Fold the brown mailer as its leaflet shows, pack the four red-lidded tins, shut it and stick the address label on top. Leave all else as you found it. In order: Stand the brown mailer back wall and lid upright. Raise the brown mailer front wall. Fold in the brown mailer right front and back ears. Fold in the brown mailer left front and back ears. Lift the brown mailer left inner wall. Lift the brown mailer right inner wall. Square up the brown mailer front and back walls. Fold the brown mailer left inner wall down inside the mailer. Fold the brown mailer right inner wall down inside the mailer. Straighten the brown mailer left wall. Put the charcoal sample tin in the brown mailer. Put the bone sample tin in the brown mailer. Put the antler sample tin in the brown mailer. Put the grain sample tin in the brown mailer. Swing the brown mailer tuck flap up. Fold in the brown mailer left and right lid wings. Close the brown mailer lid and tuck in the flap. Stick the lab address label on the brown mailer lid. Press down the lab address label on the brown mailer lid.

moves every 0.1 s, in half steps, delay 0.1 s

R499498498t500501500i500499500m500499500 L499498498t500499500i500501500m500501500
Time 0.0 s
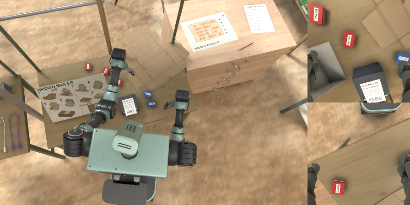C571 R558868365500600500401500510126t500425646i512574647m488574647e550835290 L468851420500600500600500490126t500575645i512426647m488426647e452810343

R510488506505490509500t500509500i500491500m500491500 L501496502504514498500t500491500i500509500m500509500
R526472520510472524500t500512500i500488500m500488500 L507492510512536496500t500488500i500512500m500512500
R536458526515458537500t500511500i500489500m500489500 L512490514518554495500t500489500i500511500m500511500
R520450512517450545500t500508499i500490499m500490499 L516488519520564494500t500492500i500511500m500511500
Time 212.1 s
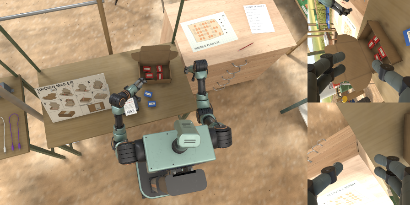C571 R588869432499596527402493519051t500465645i512533647m488534647e601853349 L500837395559550564461586468044t500531645i512470647m488470646e470864300

R461456538477542546500t500505500i500495500m500495500 L473572609494550546500t500498500i500503500m500502500
R462458535474542545500t500502500i500499500m500499500 L474572606494550546500t500494499i500505499m500505499
R466452526475540542500t500505499i500495499m500496499 L476566593495548543500t500501501i500500501m500500501
R469452518476536540500t500501500i500498500m500498500 L478560584496544540500t500496500i500503500m500503500
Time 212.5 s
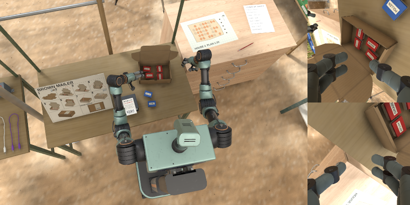C571 R579859440472595513421470553040t500471645i512528647m488529646e604841362 L495854418558572538426566487033t500525645i512475646m488475646e472852327

R468450517476536540500t500504499i500496499m500496499 L480560574499540537500t500502501i500499501m500499501
R468446521470540543500t500500501i500499500m500499500 L485566557500530530500i500499500
R468442526467542544500t500504500i500497500m500498500 L489562535499518521500
R468436526465544545500t500499501i500501501m500500501 L495538516
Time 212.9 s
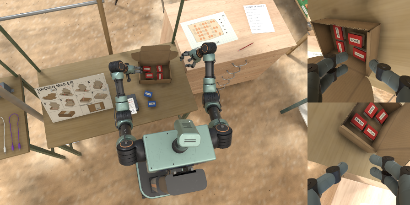C571 R573850444451587506445464575035t500473645i512525646m488526646e606834367 L492866430550583525414551504035t500526645i512475647m488474647e475843339

R471434522465542545500t500499500 Lt500501500
R473428518463540546500i500501500
R475428517462538544500
R475426522460538544500 L500498496500500500500
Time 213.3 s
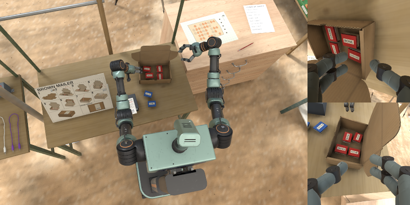C571 R566836449427569504480474594036t500473645i512526647m488526647e610826372 L491869431548584525413549506036t500527645i512474647m488474647e475841340

R475436531462534540500 L499500498
R470462547476522528500
R467488553489512514500
R477498534496504505500
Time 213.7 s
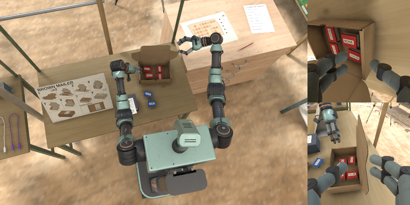C571 R561826457414550506503493600036t500473645i512526647m488526647e610819376 L491869431548584525413548506036t500527645i512474647m488474647e475841340

hold
hold
hold
hold
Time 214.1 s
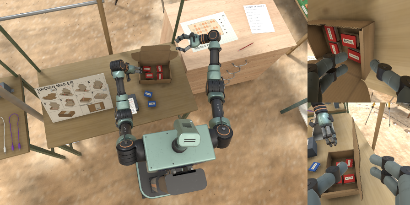C571 R559826461413550506504495600036t500473645i512526647m488526647e607813378 L491869431548584525413549506036t500527645i512474647m488474647e475841340

hold
L498498501
L498498501
hold
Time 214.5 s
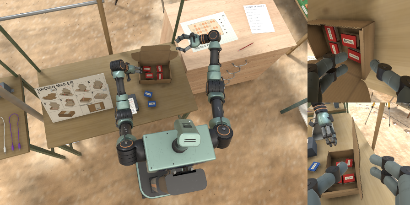C571 R559826461414550507504495600036t500473645i512526647m488526647e607813378 L491869431548584525413549506036t500527645i512474647m488474647e475841341

hold
R495500496t500501500i500499500m500499500 L501500497t500499500i500501500m500501500
R478510496503500501500t500502500i500498500m500498500 L499518498t500498500i500502500m500502500
R457522495504500500500t500509498i500494499m500493498 L498536496t500489497i500508498m500509498
R451524496t500503499i500498499m500497499 L498542496t500498500i500501500m500502500
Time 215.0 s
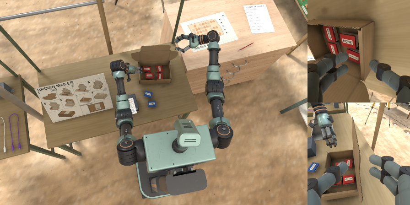C571 R556827461413549507505494600034t500474645i512525646m488525647e607813378 L491872431548584525413549506033t500526645i512475647m488476647e475841341

R454520499t500508497i500493498m500493498 L498538496t500489497i500509498m500509498
R463518499t500498501i500501501m500501501 L499532498t500501502i500501501m500500501
R466518500m500502501 L501528497t500496499i500503499m500504499
R470516498 L501522497t500504502i500498501m500497501
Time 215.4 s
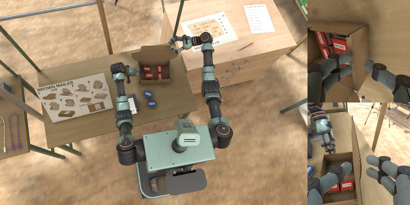C571 R547832461414550507504493600025t500479644i512521646m488520646e602815378 L491879431549584524413549506021t500519645i512481646m488481646e475843339

R468514499 L500526496t500503501i500499501
R479510499 L500526496i500499502
hold
Li500502503
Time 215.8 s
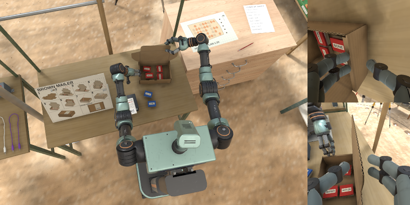C571 R542835461414550508504493600029t500477645i512523647m488523646e598814378 L490880432550583525413550506026t500521646i512477645m488479646e475842339

hold
Li500504503
hold
R501500502 Li500504502
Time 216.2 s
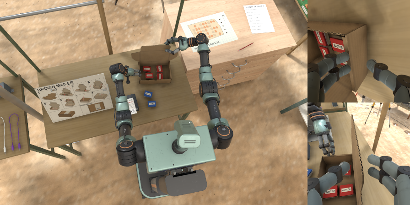C571 R542835461414550508504493600029t500477645i512523647m488523646e598814378 L490880432550583525414550506027t500522646i512477646m488479647e474842339

R502500504 Li500505502
hold
hold
Li500506502
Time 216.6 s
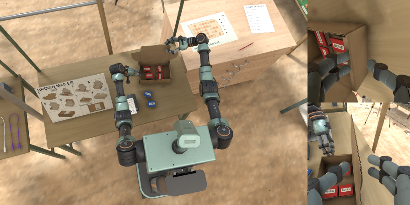C571 R542835462414550508504492600029t500477645i512523647m488523646e598813378 L490880432550583525414550506026t500522646i512477647m488479647e474842339

hold
Rt500504500i500495500m500495500 Li500506501
hold
Rt500504500i500494500
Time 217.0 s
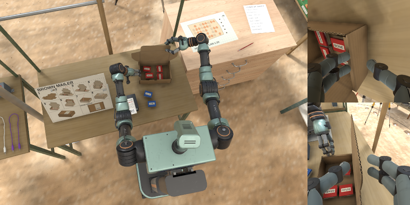C571 R542835462414550508505492600023t500479645i512520647m488520647e598813378 L490880431550583525414550506026t500522646i512478647m488479647e474842339

Rt500504500i500494500m500495500 Li500506500
Rt500504500i500494500m500495500
Rt500504500i500494500m500495500
Rt500504500i500494500m500495500 Li500506500
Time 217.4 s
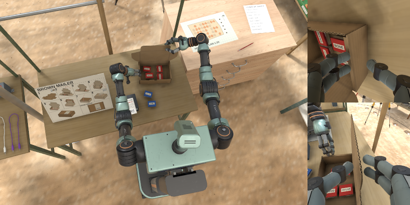C571 R542835462414550508505493600014t500483645i512514647m488515647e598813378 L490880431550583525414550506026t500522646i512478647m488479647e474842339

Rt500504500i500494500m500495500 Li500507500
Rt500504500i500494499m500495500
Rt500504500i500494499m500495500
Rt500504500i500496500m500495500
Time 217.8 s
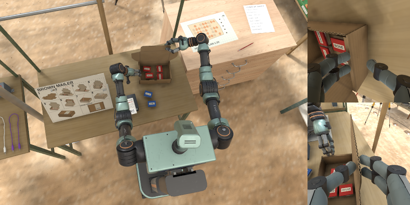C571 R542835462414550508505493600004t500488645i512507647m488510647e598813378 L490880431550583525414550506026t500522646i512478647m488479647e474842339

Rt500500501i500499500m500498500
Rt500509496i500493496m500494497
Rt500519490i500485492m500487493 Li500507500
Rt500526484i500480488m500482489
Rt500524485i500480489m500483490
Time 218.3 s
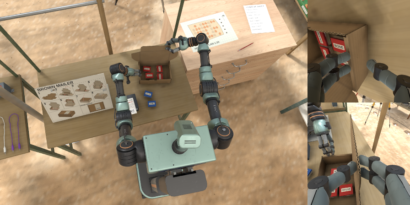C571 R542835462414550508504493600000t500490645i512505646m488506646e598813378 L490880431550583525414550506026t500522646i512478647m488479647e474842339

Rt500524486i500479489m500482491 Li500508500
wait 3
R502500499514500502500
R504502498536498504500
R504502495554498504500 Li500509500
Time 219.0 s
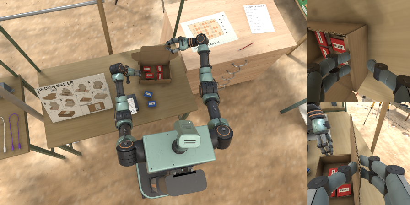C571 R542835462413549511504486599000t500491644i512506646m488505645e598815378 L490880432550583525414550506026t500522646i512478647m488479647e474842339

R503504494565496504500
R503506494573494502500i500477487m500485492
R503510492577492501500
R504512491580492499500i500473485m500487493
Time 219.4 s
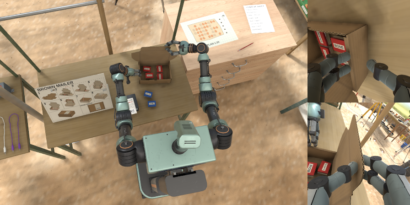C571 R542835460412538528502443582000t500491644i512509648m488503645e601832369 L490880431550583525414550506026t500522646i512478647m488479647e475842339

R504520491580490494500
R503528494579490491500
R502532499573492489500i500470484m500489494
R503536505567496490500 Li500509499
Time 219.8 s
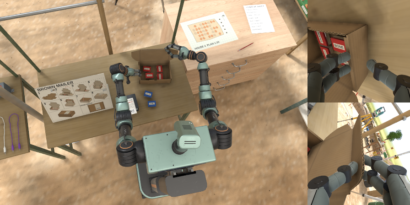C571 R543838458410522539495409541000t500491644i512510648m488502645e603843360 L490880431550583525414550506026t500522646i512478647m488479647e475842339

R503538510560496489500
R502540512554498490500
R503538514549500495500
R501540515548502497500
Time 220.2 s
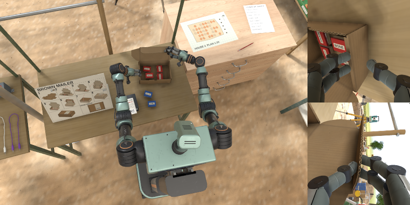C571 R542845460410509543490401498000t500491644i512507647m488503645e603847356 L490880431550583525414550506026t500522646i512479646m488479647e475842339

R502538517549502499500i500474485m500487493
R502536517548502502500
R500534518547502503500
R502534517544502502500i500476487
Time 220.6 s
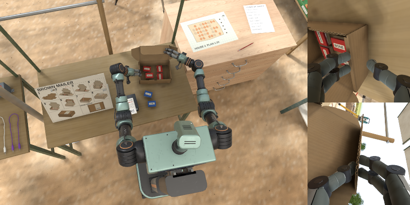C571 R542850462411494544491405469000t500491645i512506646m488504645e602846357 L490880431550583525414550506026t500522646i512479646m488479647e475842340

R501528515537500501500
R503518510521502501500
R503510505506502499500
hold
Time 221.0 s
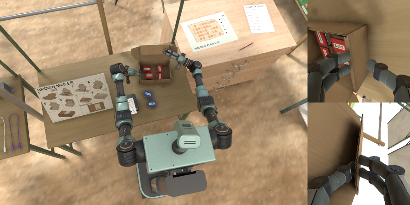C571 R542853464411484542492414450000t500491645i512506646m488505645e600839364 L490880431550583525414550506026t500522646i512479646m488479647e475842339

hold
R504500498481500499500t500516492i500484493m500490496 L504524498t500504500i500505500m500496500
R503494492464500496500t500504498i500496498m500497499 Li500504500
R505490488457500495500t500499500i500501500m500501500 L504524500t500504500i500503500
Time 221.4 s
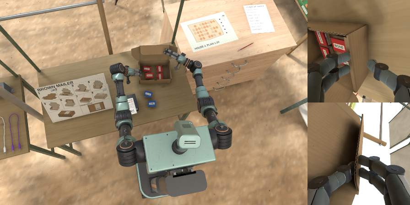C571 R542852463411487543492411456000t500491645i512505646m488505646e600840363 L490880432550583525414550506029t500523646i512478646m488478647e475842340

R504486487453500495500t500498500i500503500m500502500 Li500503501
R502482483444500496500t500497500i500503500m500503500 Li500503501m500499500
R503478480441500495500t500495500i500506500m500506500 Li500502502
R509474475442500496500t500486500i500516499m500516499
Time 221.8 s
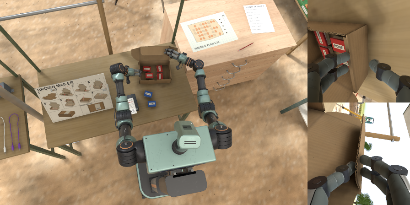C571 R543849460411506544488401489005t500488645i512510647m488510646e603847355 L490880432550583525414550506033t500526646i512478645m488475647e475842340

R518476475451500496500i500519499m500519499 L504518500i500501502
R536480474470500498500m500514500 L504502500
R551484476488500499500i500505500m500505500 L504482498i500501502
R561482475i500499501m500499501 L500460496i500500502
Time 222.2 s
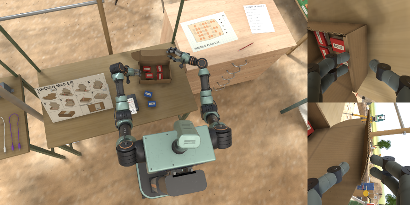C571 R549845454411520541486402517036t500475645i512528646m488527646e609850352 L490880432549584524413550506033t500526646i512478647m488475647e475842340

R567472472498500501500 L488440490501496502500i500499500
R573458476496504502500 L471426483499492498500i500498499
R568456487487510500500 L462428488492482493500i500498499
R546474506465522498500 L468442508483464484500
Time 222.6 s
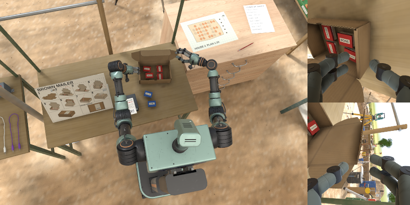C571 R562839450412521543487403520034t500475645i512526647m488525647e619850349 L487868430548584525413550502034t500526646i512477647m488475647e473842340

R525492518447532498500 L475456526475448477500
R508504523442536496500 L482468534471442475500
R503506523439538496500 L484468535470438473500
R503504523439540496500 L486466534470438473500
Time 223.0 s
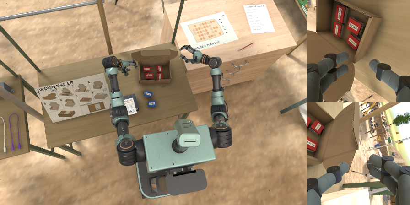C571 R567838454423539550493416554034t500475645i512525647m488525647e622847351 L482860436551581529428559463034t500526646i512475647m488475647e468836343

R505504522439540496500 L487466532471438475500
R505506522439540496500 L485466532471438475500
R504506525437540497500 L485468532471438475500
R504506525439540496500 L485468532471438475500
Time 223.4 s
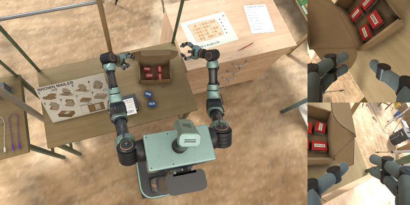C571 R569841460440565546514452587034t500475645i512525647m488525647e611839363 L479852444552578535469556423034t500526646i512475647m488475647e466828348

R504504521448534495500 L485470532471438475500
R503502510468520499500 L486466534471438475500
R501500502488508499500 L487466532473438474500
L489466531473440474500
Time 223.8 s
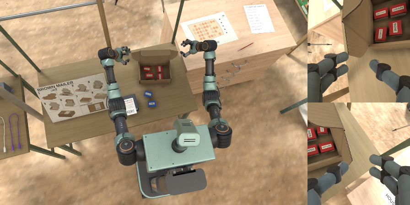C571 R569842463447576537527475593034t500475645i512525647m488525647e606831369 L476847451550577541509542410034t500526646i512475647m488475647e465823351

L490470528475444477500
L495480516485466488500
L499494503
hold
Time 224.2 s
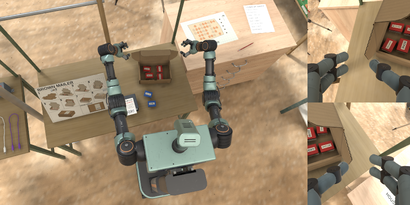C571 R570842463448577537528474593034t500475645i512525647m488525647e606831369 L475842456546577545541526413034t500526646i512475647m488475647e465817354

hold
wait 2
R500498496 L502498495
hold
R500496496 L502498495
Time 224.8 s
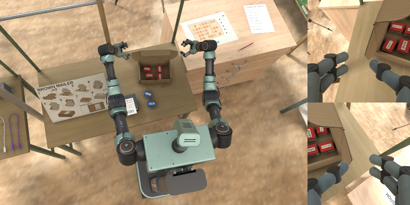C571 R569842463448577537528474593034t500475645i512525647m488525647e606831369 L475842456546577545541526413034t500526646i512475647m488475647e465817354

hold
hold
R487516500496500500500 L513514502495500498500
R475534504491500500500 L525532509490502498500
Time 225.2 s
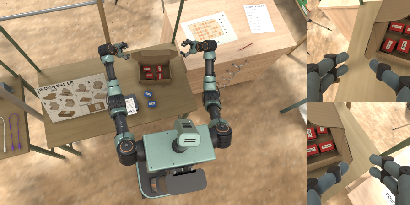C571 R569842463448577537528474593034t500475645i512525647m488525647e606831369 L475842456546577545541526413034t500526646i512475647m488475647e466817354

R470540502491500500500 L530536509
R475534499 L527534504
R478528493 L523530497
R478528491 L526528493500500500500
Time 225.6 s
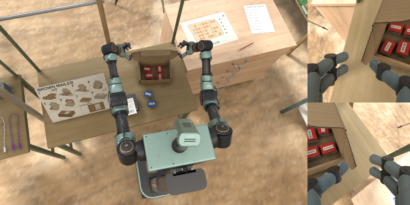C571 R564849464447578533528479594034t500475645i512525647m488525647e602831370 L480849458547578541541522411034t500526646i512475647m488475647e468814356

R478528493 L524526494
R479526495 L521528496
R487516496 L513518495
hold
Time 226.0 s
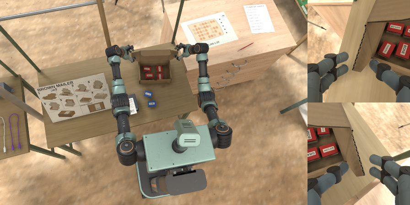C571 R560855463447578533528479594034t500475645i512525647m488525647e599834368 L485856458547578541541522411034t500526646i512475647m488475647e471817355

hold
L500496496
hold
hold
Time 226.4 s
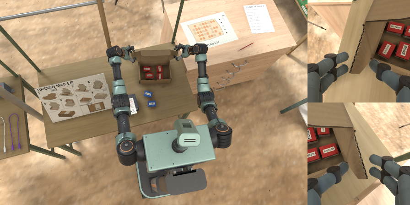C571 R559856463447578533528479594034t500475645i512525647m488525647e599834367 L485856458547578541541522411034t500526646i512475647m488475647e471818355

R499498498500502500500t500503501i500495500m500496500 Lt500495500i500505500m500504500
Rt500504501m500495500 Li500506500m500505500
R498498496497502499500t500504500i500495500m500495500 Lt500495500i500506500m500505500
Rt500506500i500494500m500495500 Lt500495500i500506500m500505500
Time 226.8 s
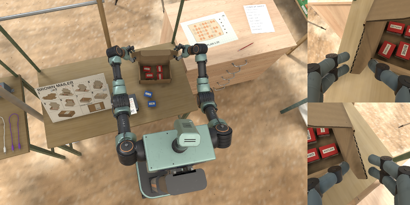C571 R559856463448578534529479593029t500477646i512522647m488522647e599834367 L485856458547578541541522411028t500523646i512479647m488478647e471817355

R500496496500500500500t500506500i500495500m500495500 Lt500495500i500506500m500505500
Rt500505500i500494500m500495500 Lt500495500i500506500m500505500
Rt500505500i500494500m500495500 Lt500495500i500506500m500505500
R500498496498502501500t500506500i500494500m500495500 L501498493497496499500t500495500i500506500m500505500
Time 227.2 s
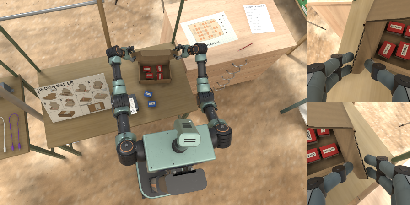C571 R559856463448579533529479594017t500483646i512516647m488517647e598834367 L485856458547578541541522411016t500517646i512485647m488483647e471817355

R499496485489516501500i500494500m500495500 L504496482489484497500t500495500i500506500m500505500
R495496473479532504500t500505500i500494500m500495500 L509496473478468493500t500495500i500506500m500505500
R490496467472544508500t500506500i500494500m500495500 L515496468473456487500t500495500i500506500m500505500
R485496467471550513500t500501499i500499499m500498499 L517496468473450483500t500499499i500502499m500501499
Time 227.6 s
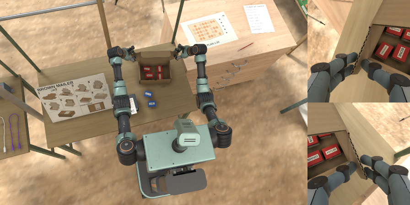C571 R559856461451580533539486591005t500489646i512510647m488512647e597836366 L486856456544580540551514415004t500511646i512492647m488488647e473821354

R482496469471556517500t500509495i500493496m500489495 L523496470476446479500t500491495i500507496m500510495
R476498472474560523500t500518490i500487493m500480491 L527498475475440474500t500482490i500514492m500519491
R472496476478558527500t500524486i500482491m500474487 L530498480480442470500t500476486i500519489m500527487
R468498478482552530500t500521488i500483491m500474487 L534498482486446469500t500479488
